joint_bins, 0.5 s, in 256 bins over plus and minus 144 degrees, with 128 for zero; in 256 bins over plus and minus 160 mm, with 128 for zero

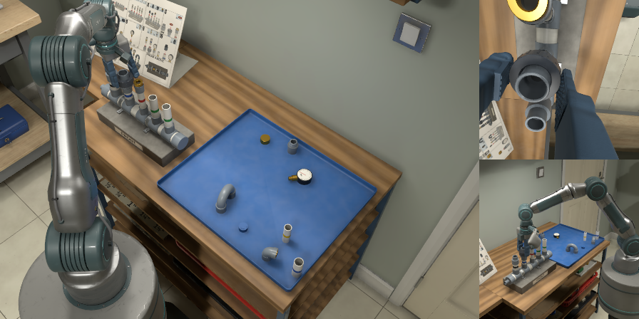R joints -43 31 83 0 65 -35, 474 411 206, 0 0 -100, -98 21 0, 54. Torso joints 96. Base. Camera -138 -607 1209, 48 40 -78, 65 -76 1

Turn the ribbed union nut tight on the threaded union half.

128 130 125 128 129 153 154 128 128 128 128
